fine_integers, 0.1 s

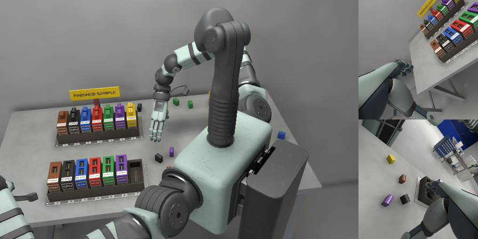R 408 -202 958, -2 -2 -100, -37 93 -1, 81, tips 12 -27 93, 18 106 93, 3 106 95, -10 106 91. L 454 380 1073, 0 -1 -100, -87 50 -1, 81, tips 13 27 93, 18 -105 93, 4 -106 95, -11 -106 91. Base. Camera -253 590 1873, 45 -62 -64, -81 -59 0
40774,-20247,95802,5934,-30657,195,8060,1236,-2727,9307,1757,10555,9294,333,10642,9468,-1021,10622,9118,45378,37969,107291,-15722,27188,-105,8060,1317,2733,9267,1767,-10546,9312,369,-10602,9490,-1086,-10633,9129,0,0,0

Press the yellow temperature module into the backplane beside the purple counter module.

40420,-26530,95555,4061,-30976,306,8060,1180,-2698,9297,1763,10537,9305,341,10645,9454,-1014,10626,9112,45401,37879,107350,-15716,27177,-79,8060,1304,2732,9205,1773,-10601,9305,375,-10606,9483,-1079,-10636,9123,-6,3,-2
